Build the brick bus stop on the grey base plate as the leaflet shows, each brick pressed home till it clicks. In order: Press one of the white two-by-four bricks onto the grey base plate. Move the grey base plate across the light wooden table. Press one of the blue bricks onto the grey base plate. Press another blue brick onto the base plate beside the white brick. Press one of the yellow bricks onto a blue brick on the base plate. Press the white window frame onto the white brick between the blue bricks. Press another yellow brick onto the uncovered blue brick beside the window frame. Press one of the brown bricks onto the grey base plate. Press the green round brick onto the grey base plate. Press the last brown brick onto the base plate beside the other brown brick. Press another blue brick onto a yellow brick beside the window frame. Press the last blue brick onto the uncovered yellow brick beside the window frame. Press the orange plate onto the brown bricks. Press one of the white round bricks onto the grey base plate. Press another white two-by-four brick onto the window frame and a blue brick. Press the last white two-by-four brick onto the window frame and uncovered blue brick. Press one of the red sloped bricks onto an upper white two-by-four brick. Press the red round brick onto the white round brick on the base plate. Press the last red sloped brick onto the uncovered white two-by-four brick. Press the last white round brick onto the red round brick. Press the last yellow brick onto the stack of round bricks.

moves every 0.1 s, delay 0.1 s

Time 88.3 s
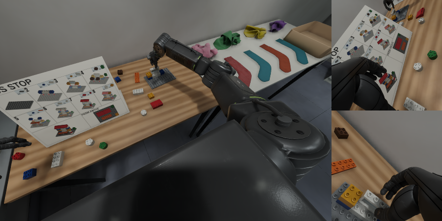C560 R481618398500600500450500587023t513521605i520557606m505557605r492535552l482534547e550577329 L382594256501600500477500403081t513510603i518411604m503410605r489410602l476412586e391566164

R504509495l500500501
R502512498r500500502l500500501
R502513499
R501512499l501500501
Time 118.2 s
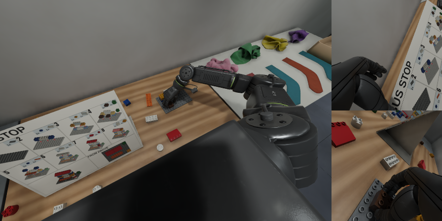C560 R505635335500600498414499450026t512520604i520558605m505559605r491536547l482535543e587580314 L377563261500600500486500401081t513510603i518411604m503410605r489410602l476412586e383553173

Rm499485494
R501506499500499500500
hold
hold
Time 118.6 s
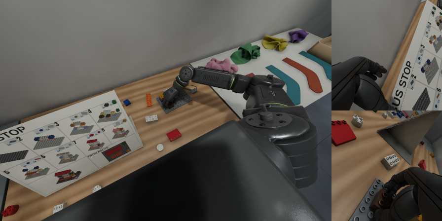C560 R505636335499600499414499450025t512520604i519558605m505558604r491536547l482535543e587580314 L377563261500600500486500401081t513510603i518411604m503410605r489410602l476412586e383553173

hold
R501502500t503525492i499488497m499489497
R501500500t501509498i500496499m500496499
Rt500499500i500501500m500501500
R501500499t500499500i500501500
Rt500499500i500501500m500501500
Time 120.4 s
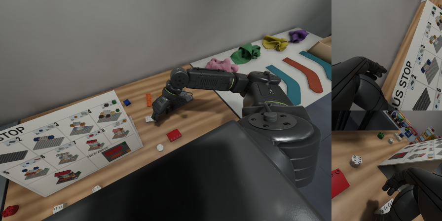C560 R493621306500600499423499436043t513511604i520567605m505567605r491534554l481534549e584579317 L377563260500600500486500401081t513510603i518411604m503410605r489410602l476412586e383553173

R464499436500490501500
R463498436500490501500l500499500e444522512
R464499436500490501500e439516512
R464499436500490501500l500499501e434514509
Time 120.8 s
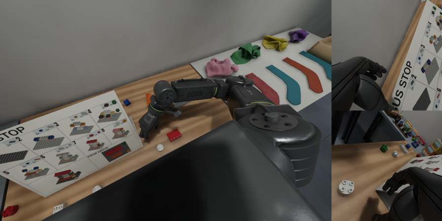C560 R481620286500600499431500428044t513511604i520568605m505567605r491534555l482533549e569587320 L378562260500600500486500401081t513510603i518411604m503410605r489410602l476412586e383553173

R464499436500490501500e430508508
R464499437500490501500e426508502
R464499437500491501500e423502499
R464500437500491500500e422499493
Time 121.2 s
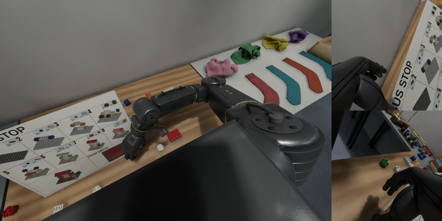C560 R471620268500600500438500422044t513511604i520568605m505567605r491534555l482533550e548590323 L378563260500600500486500401081t513510603i518411604m503410605r489410602l476412586e383553173

R464500437500491500500e423500485
R465500436500490500500
R465501437500490501500
R467505441500491501500
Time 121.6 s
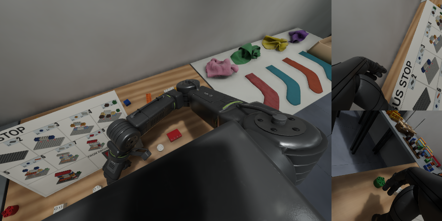C560 R458621246501600500447500415044t513511604i520568605m505567605r491534555l482533550e523591319 L378563260500600500486500401081t513510603i518411604m503410605r489410602l476412586e383553173

R471511448500492501500
R479518462500494501500e471515469
R488522477500495501500e487516477
R495518489
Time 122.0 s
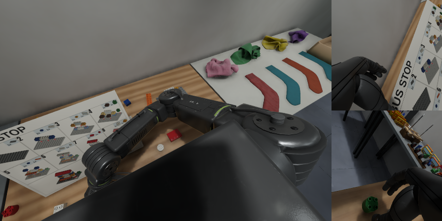C560 R450624231500600500455501411044t513511604i520568605m505567605r491534555l482533550e506593309 L378563261500600500486500401081t513510603i518411604m503410605r489410602l476412586e383553173

hold
hold
hold
hold
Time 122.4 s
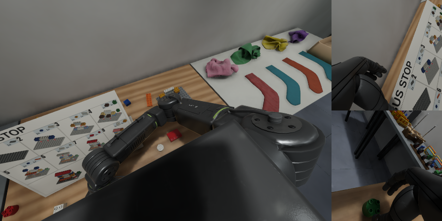C560 R449628229500600500457500410044t513511604i520568605m505567605r491534555l482533550e506596305 L378563261500600500486500401081t513510603i518411604m503410605r489410602l476412586e383553173

hold
R501509500
R501518500e508514493
R501524500e513521488
R501525500e513521488
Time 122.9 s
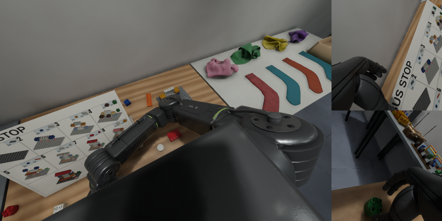C560 R449630229500600500457500410044t513511604i520568605m505567605r491534555l482533550e506598305 L378563261500600500486500401081t513510603i518411604m503410605r489410602l476412586e383553173

R501518500
hold
hold
hold
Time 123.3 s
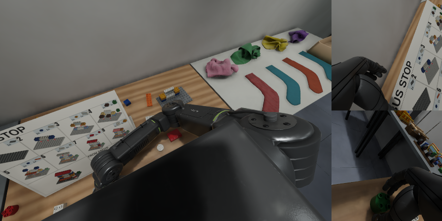C560 R448637230500600500457500410044t513511604i520568605m505567605r491534555l482533550e510603302 L378563261500600500486500401081t513510603i518411604m503410605r489410602l476412586e383553173

R502500499
hold
Rt500503500i500497500m500497500
Rt500508500i500492500m500491500
Rt500512500i500488500m500488500
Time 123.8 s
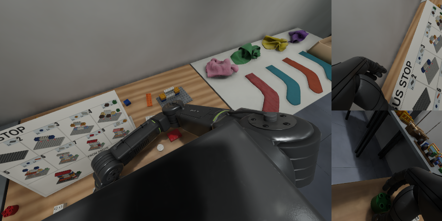C560 R449637229500600500456500410043t513511604i520567605m505566605r491534555l482533550e510603302 L378563261500600500486500401081t513510603i518411604m503410605r489410602l476412586e383553173

Rt500511500i500489500m500492500
Rt500505500i500496500m500497499
Rt500503499i500499499m500497498
Rt501511497i499496498m500493497r500500498l501500498
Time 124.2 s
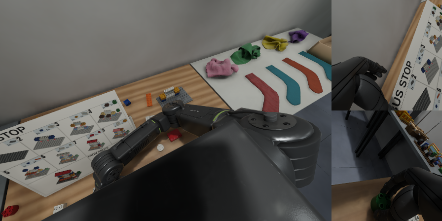C560 R449637229500600500456500410027t512519605i520558606m505558606r491534555l482533550e510603302 L378563261500600500486500401081t513510603i518411604m503410605r489410602l476412586e383553173

Rt502519495i499492498m500490497
R501498501t502521494i499491498m500490497r500500497
R504491504500501500500i499490498m500489496l501500498
R508482510500502500500r500500498
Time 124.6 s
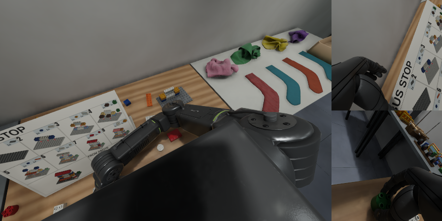C560 R449637229500600500456500410025t513520604i520558605m505557605r492534553l482533548e510603302 L378563261500600500486500401081t513510603i518411604m503410605r489410602l476412586e383553173

R517478523500505500500r500500498l500500498
R526479536500508500500r500500498l500500498e530485533
R535483548500510500500e543478542
R539485554500512500500r500500498l500501498e555477543
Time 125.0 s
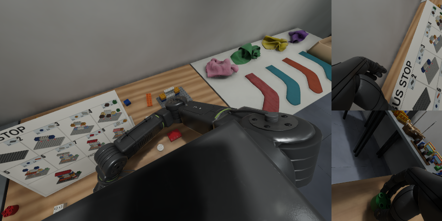C560 R453631235500600500453500412025t513520604i520557605m506557605r492534551l482533546e514601308 L378563261500600500486500401081t513510603i518411604m503410605r489410602l476412586e383553173

R542487558500513500500
R543488559500513499500
R543488559500513499500m499489496r500501498l500501499
R543488559500513499500
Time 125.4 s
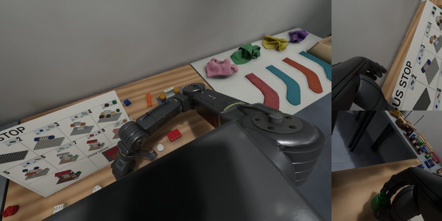C560 R465627253499600500441499419025t513520604i520557605m506557605r492534549l482534544e533594320 L378563260500600500486500401081t513510603i518411604m503410605r489410602l476412586e383553173

R543488560500514500500e579475509
R543489560500514500500e578474501
R543489560500514500500
R542489561500513499500
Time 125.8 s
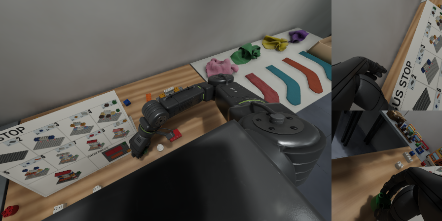C560 R477623272499600499430499429025t513520604i520557605m505557605r492535548l482534543e558587324 L378563260501600500486500401081t513510603i518411604m503410605r489410602l476412586e383553173

R540489563501513499500
R537489564501513499500
R535489565501514500500
R532489566500514500500
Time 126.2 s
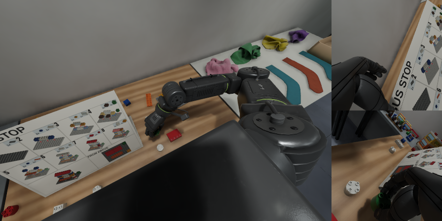C560 R490620291500600500420500439025t513520604i520557605m505557605r492535548l482534543e579576321 L377563260500600500486500401081t513510603i518411604m503410605r489410602l476412586e383553173

R531489566500514500500
R530490567500513500500
R530490567501513500500
R529490567501514500500
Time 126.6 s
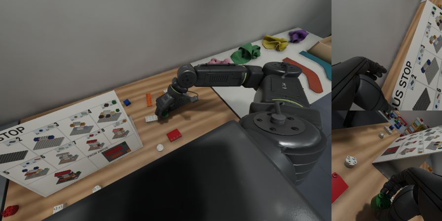C560 R499617312499600499412499452025t513520604i520557605m505557605r492535548l482534543e591568316 L377563260500600500486500401081t513510603i518411604m503410605r489410602l476412586e383553173

R529489567501514500500
R529489567500514500500
R529490567500513499500
R529490567501513499500
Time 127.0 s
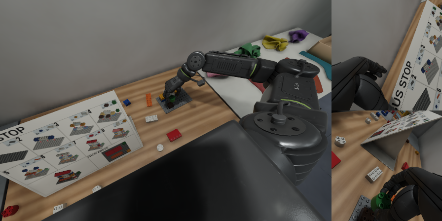C560 R508614334499600499406499466025t513520604i520557605m505557605r492535548l482534543e596564313 L377563260500600500486500401081t513510603i518411604m503410605r489410602l476412586e383553173

R529491567501513499500
R529495565501514500500e492497508
R526510559501514500500
R522527550501514500500
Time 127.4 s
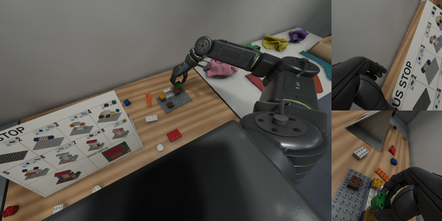C560 R516611352500600499403500478025t513520604i520557605m505557605r492535548l482534543e595563314 L377563260500600500486500401081t513510603i518411604m503410605r489410602l476412586e383553173

R515543534501513499500
R508553518501512499500
R504550507501509499500
R501541501501506500500
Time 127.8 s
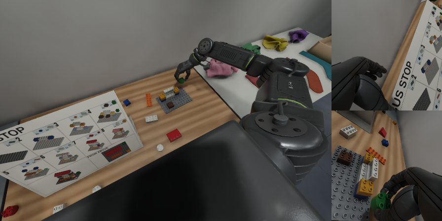C560 R523621368499600499400499494025t513520604i520557605m505557605r492535548l482534543e592566316 L378562260500600500486500401081t513510603i518411604m503410605r489410602l476412586e383553173

R500527499
hold
hold
hold
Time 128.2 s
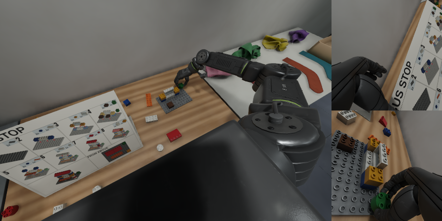C560 R523632369499600500400499499025t513520604i520557605m505557605r492535548l482534543e591570315 L378562260500600500486500401081t513510603i518411604m503410605r489410602l476412586e383553173

hold
hold
R500502499499499499500
R500504500499497499500
R501505500
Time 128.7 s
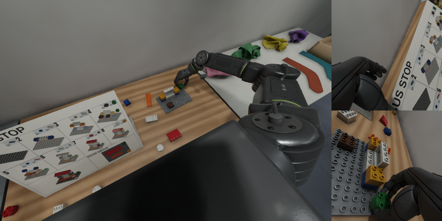C560 R523632369500600500400500499025t513520604i520557605m505557605r492535548l482534543e590570315 L378562260500600500486500401081t513510603i518411604m503410605r489410602l476412586e383553173

R501505500
hold
R500503499
R500504499
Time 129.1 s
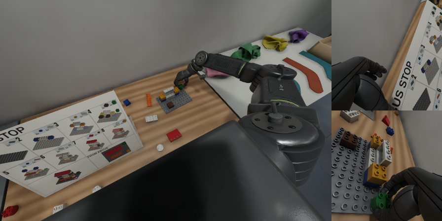C560 R523634369500600499400500497025t513520604i520557605m505557605r492535548l482534543e589571316 L378562260500600500486500401081t513510603i518411604m503410605r489410602l476412586e383553173

R500505499
hold
Ri498490497m500490497r500501499l500501499
hold
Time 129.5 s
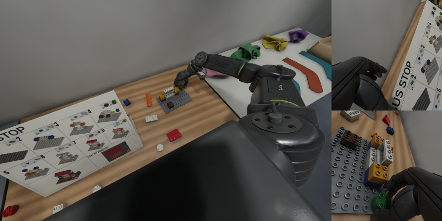C560 R523635369500600499400500497025t513520604i520557605m505557605r492535548l482534543e589572316 L377563260500600500486500401081t513510603i518411604m503410605r489410602l476412586e383553173

hold
R501507499t503530489i498486496m499486495
R501510499t503532487i498485495m499485494
R501511499t503533486i498484495
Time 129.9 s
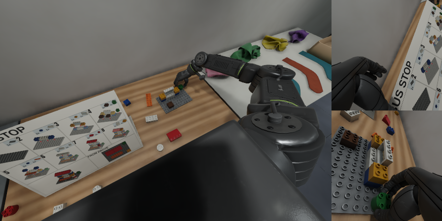C560 R522635369500600499400500497025t513519604i520557605m505557605r492536547l482535542e589572317 L377563261500600500486500401081t513510603i518411604m503410605r489410602l476412586e383553173

hold
hold
hold
R501507500499500499500t503531488
hold
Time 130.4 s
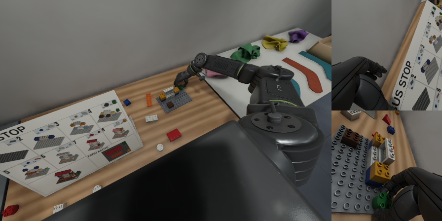C560 R522636369500600500400500497024t512520604i519557605m504556605r492536547l482535542e588572317 L377563261500600500486500401081t513510603i518411604m503410605r489410602l476412586e383553174

Rt503530488i498485495m501486495
hold
R501505499t502522493i499489497m500490497
R501503499t500508498i500496499m499496499
R501500499t499500500i500501500m499500500
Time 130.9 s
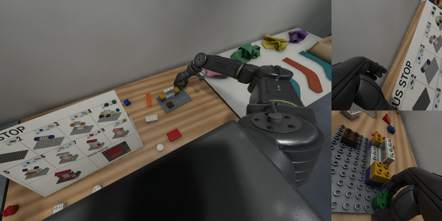C560 R522636369501600499400501497024t513520604i520557605m505556605r492536547l482535542e588573317 L377563261500600500486500401081t513510603i518411604m503410605r489410602l476412586e383553174

Rt500499500i499502500m500501500
Rt500499500i499502500m500502500
Rt500499500i500503500m500502500
R501497499t500495500i500507501m500505500r500499501l500499501
